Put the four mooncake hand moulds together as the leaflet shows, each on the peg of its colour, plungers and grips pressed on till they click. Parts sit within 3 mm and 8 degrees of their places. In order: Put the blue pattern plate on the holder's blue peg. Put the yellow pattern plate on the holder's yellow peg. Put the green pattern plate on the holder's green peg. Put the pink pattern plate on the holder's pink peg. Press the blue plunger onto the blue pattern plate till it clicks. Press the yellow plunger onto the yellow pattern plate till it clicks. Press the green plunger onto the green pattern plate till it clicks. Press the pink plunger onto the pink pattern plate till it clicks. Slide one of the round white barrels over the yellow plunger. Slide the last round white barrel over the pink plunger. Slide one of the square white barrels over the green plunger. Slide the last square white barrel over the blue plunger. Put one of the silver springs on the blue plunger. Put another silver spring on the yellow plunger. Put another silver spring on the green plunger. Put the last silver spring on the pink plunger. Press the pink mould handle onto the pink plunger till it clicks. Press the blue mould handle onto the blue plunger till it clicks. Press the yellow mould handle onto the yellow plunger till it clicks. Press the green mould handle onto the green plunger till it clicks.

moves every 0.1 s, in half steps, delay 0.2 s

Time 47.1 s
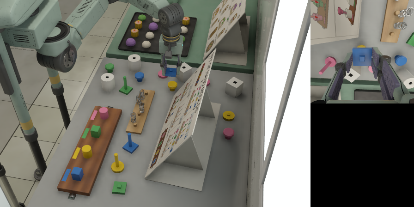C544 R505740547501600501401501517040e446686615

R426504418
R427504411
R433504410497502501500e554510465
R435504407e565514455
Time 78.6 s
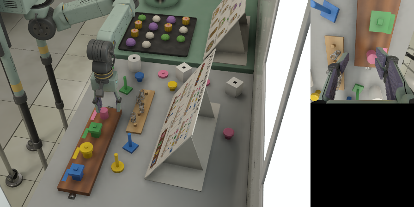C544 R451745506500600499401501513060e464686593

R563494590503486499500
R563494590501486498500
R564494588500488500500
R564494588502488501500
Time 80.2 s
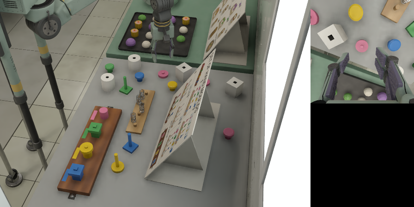C544 R500742576500600500402500480060e448691649

hold
hold
R500528500
R500556500
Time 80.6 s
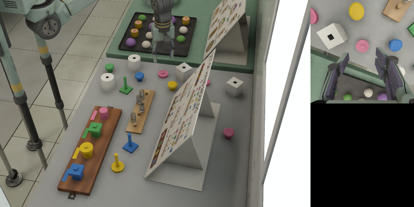C544 R500743576500600500402500479060e448691649

R500578500e505540508
R498582499e505544508
R498570499e504536505
R500548500501498498500e503524502
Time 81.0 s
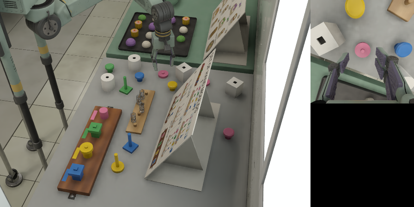C544 R500756576500600500402500479060e449696650

R500524500
R500506500500500500500
hold
hold
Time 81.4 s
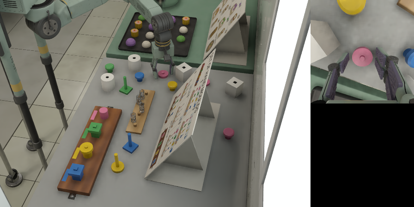C544 R500765576500600500402501478060e449702651

R500500500500500500479
hold
hold
hold
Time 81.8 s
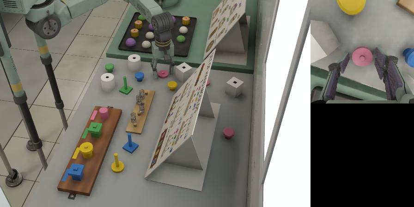C544 R500765576500600500402500479056e449702651

hold
hold
R500496500500500500494
R498476499
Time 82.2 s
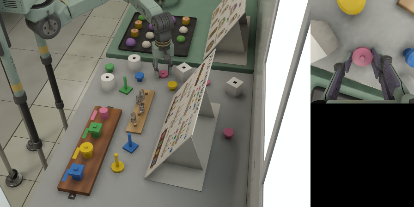C544 R500765576500600500402500479043e449702651

R494452494
R476438474
R457440451
R443454435
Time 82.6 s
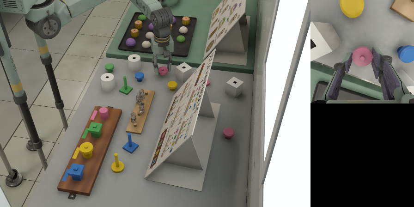C544 R499758575500600500402500478043e449699650

R436472428
R433482422
R431488421
R431492421
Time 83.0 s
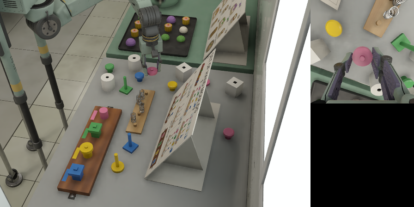C544 R486749560501600501402501479043e451693645

R431494421
R431494421
R431492421
R433492422
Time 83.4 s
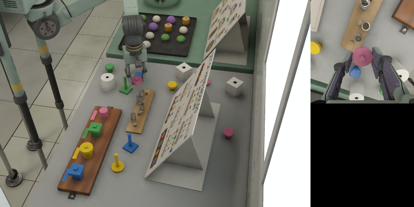C544 R471747543500600501402501479043e456689634

R431494421
R432494424
R432494424
R437496427
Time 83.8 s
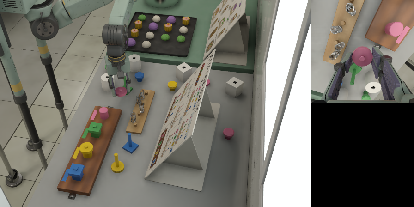C544 R456746526500600501402501479043e461685618

R447500437
R464508459
R484516481
R494514494
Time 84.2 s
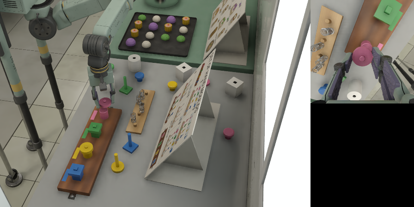C544 R444745511500600501402501479043e462682601

hold
hold
hold
hold
R500510500
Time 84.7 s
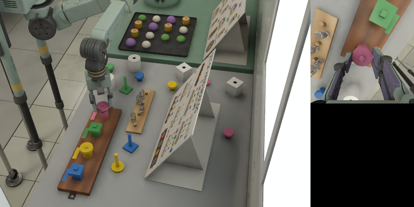C544 R442747510500600500402500479043e463683598

R502518501503500499500
R502518501
R501514498
R498512499
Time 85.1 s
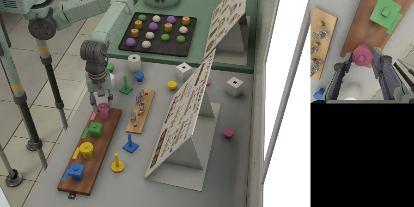C544 R443750510500600501402501479043e463684597

R500510500
hold
hold
R500504500500500500514
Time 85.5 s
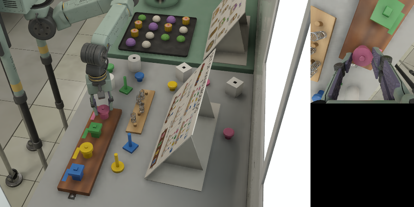C544 R442752510500600501402501479043e463685597

hold
hold
hold
hold
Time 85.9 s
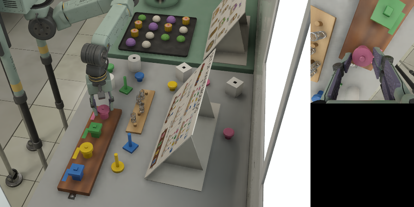C544 R443752510500600501402501479050e463685597

hold
R501488498
R503466495
R519458476
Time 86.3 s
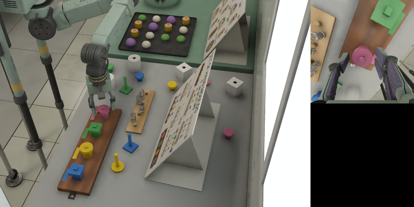C544 R442752510500600501402501479058e463685597

R539464447
R555474426
R559480421498500499500
R559480421
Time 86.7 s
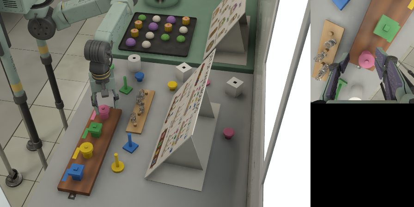C544 R448744502500600501402500479057e462683592

R560480420
R557484422498500499500
R552488429
R541496448
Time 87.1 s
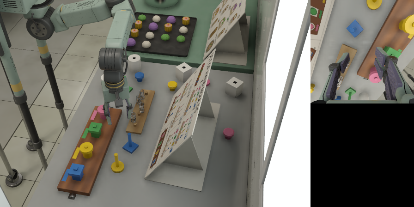C544 R461740485500600501402500479057e461684577

R523510470
R511516486
hold
hold
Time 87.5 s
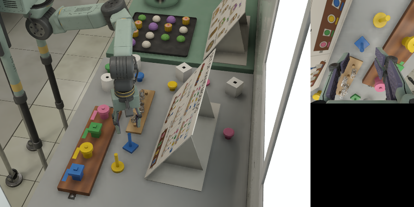C544 R468740475500600501402500479057e458687565

hold
R500518500500500500474
R500536500
R502546501
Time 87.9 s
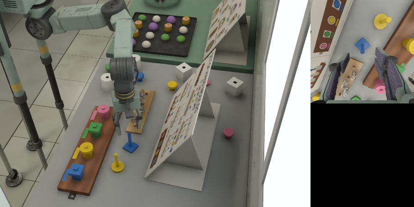C544 R469741475500600500402500479057e458687564

R500548500
R500540500
R500528500
R500514500
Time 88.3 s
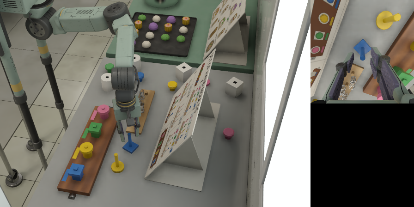C544 R469751475500600500402500479034e459691564

R500506500
hold
hold
R500498500500500500469
hold
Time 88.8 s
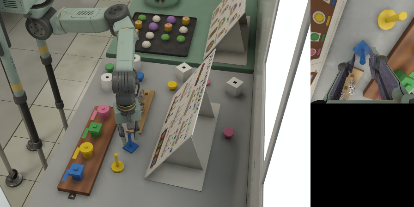C544 R469754475500600500402500479031e459693565

hold
hold
hold
hold
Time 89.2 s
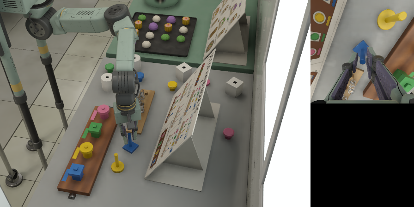C544 R469753475500600500402500479015e459693565

hold
hold
R500496500
R500478500500498500500
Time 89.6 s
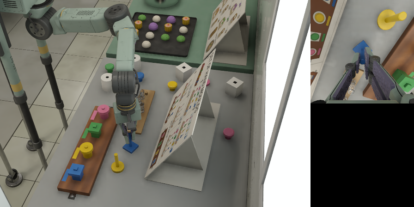C544 R469753475500600500402500479009e459693565

R497454498500496500500
R489430491500490500500
R476418481500486500500
R460424466500484500500
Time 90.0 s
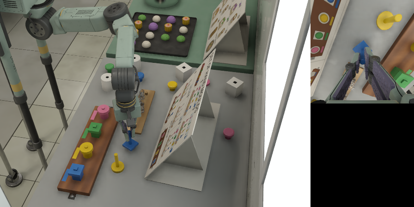C544 R469748475500600500403500477009e459691564

R445442455500482500500
R433458445500482500500
R426476441500482500500
R423490437500482500500
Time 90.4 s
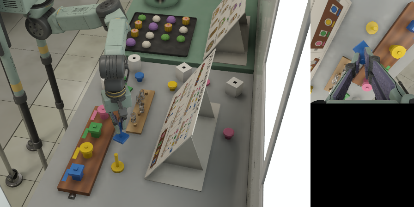C544 R460733468500600500406500466009e453683557

R425498435500482500500
R423502434498482499500
R425504438498484499500
R429504443498484499500
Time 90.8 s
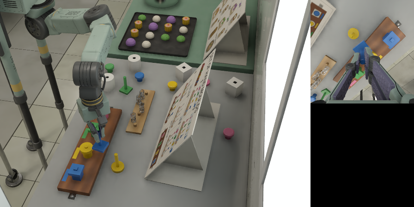C544 R444729455500600501412500453009e443682544

R440506452500486500500
R460514466500492500500
R482520484498496499500
R496514495
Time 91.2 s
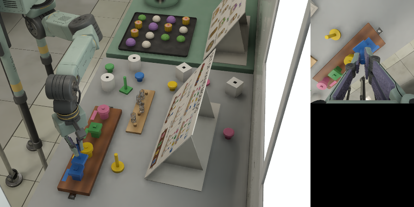C544 R429730443500600501418500443009e432684531

hold
hold
R499510502500496500500
R501518503500492500500
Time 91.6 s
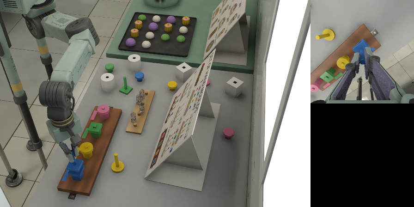C544 R427733440500600500419500442009e431685530

R502520501500492500500
R502516501
R500516500
R500518500
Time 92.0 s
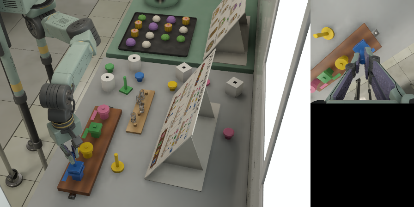C544 R427736441501600500421500438009e432686530

R500520500
R500526500
R500528500
R500524500
